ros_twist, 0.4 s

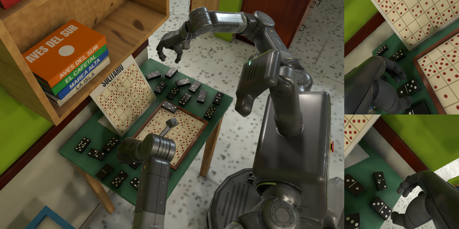R 582 -291 70, 0 0 -100, 100 0 0, 39, tips 15 20 124, 24 74 125, 7 74 125, -10 40 66, -21 39 60. L 546 133 29, 0 0 -100, -98 20 0, 36, tips 15 -22 124, 24 -72 126, 7 -72 125, -10 -40 66, -21 -39 60. Base. Camera 301 473 877, 19 -53 -83, -94 -34 0

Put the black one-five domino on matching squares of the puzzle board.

right_twist: {linear: {x: 0.000, y: 0.000, z: 0.000}, angular: {x: 0.00, y: 0.00, z: 0.00}}
right_gripper: {position: 0.039}
right_thumb: {thumb_x: 0.000, thumb_y: 0.000, thumb_z: 0.000}
right_index: {index_x: 0.000, index_y: 0.000, index_z: 0.000}
right_middle: {middle_x: 0.000, middle_y: 0.000, middle_z: 0.000}
right_ring: {ring_x: 0.000, ring_y: 0.000, ring_z: 0.000}
right_little: {little_x: 0.000, little_y: 0.000, little_z: 0.000}
left_twist: {linear: {x: 0.002, y: 0.001, z: -0.022}, angular: {x: 0.00, y: 0.00, z: 0.00}}
left_gripper: {position: 0.036}
left_thumb: {thumb_x: 0.000, thumb_y: 0.000, thumb_z: 0.000}
left_index: {index_x: 0.000, index_y: 0.000, index_z: 0.000}
left_middle: {middle_x: 0.000, middle_y: 0.000, middle_z: 0.000}
left_ring: {ring_x: 0.000, ring_y: 0.000, ring_z: 0.000}
left_little: {little_x: 0.000, little_y: 0.000, little_z: 0.000}
cmd_vel: {linear: {x: 0.000, y: 0.000}, angular: {z: 0.000}}
